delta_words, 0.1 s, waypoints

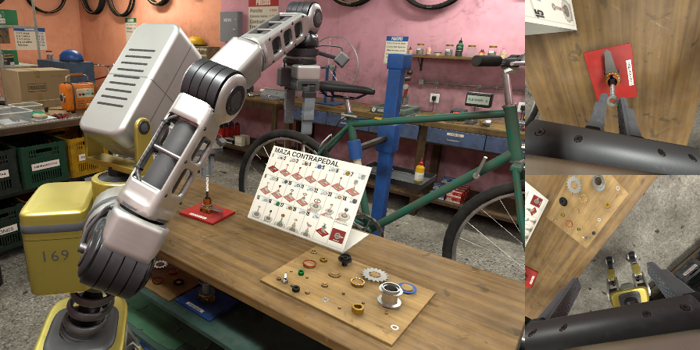R 79 164 883, 0 100 0, 23 0 -97, 110. L -195 484 1529, 0 100 0, -84 0 -54, 19. Base. Camera 661, 1 31 95, 100 -3 0

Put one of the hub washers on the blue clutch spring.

R right 0 L down 11 tipaway 0 close 19 B500500500
